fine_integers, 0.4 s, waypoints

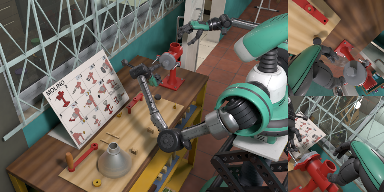R 517 -178 284, 46 39 -80, 61 52 60, 50, tips 15 15 124, 24 79 125, 6 80 125, -10 40 66, -21 39 59. L 541 25 188, -1 -100 -4, -13 -3 99, 48, tips 15 -16 124, 23 -79 125, 6 -78 125, -10 -40 66, -21 -39 59. Base. Camera -166 1081 1024, 47 -63 -62, -80 -60 0
51656,-17807,28374,11517,24936,8383,4979,1512,1454,12393,2360,7905,12510,623,7962,12483,-990,4029,6641,-2129,3920,5917,54064,2490,18835,16040,-1092,921,4758,1500,-1579,12435,2330,-7850,12533,641,-7823,12505,-975,-4041,6568,-2128,-3926,5906,0,0,0

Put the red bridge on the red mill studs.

51620,-17775,28399,11515,24935,8375,5004,1525,1421,12396,2357,7925,12511,620,7982,12487,-993,4037,6659,-2105,3918,5902,53502,6981,18481,16997,-5951,1729,4836,1456,-1485,12470,2328,-7873,12535,646,-7844,12509,-982,-4048,6579,-2061,-3911,5925,0,-1,-3
